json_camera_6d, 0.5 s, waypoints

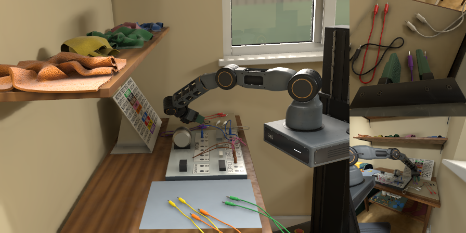R 122 12 1933, 76 34 56, 51 23 -83, 34. Base. Camera 676, -6 -95 -31
{"arm": {"position": [0.122, 0.012, 1.933], "rotation": [0.413, -0.911, 0.000, 0.508, 0.230, -0.830], "gripper": 0.034}, "base": [0.000, 0.000, 0.000]}

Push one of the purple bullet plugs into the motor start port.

{"arm": {"position": [0.125, 0.019, 1.936], "rotation": [0.412, -0.911, -0.001, 0.507, 0.230, -0.831], "gripper": 0.017}, "base": [0.000, 0.000, 0.000]}
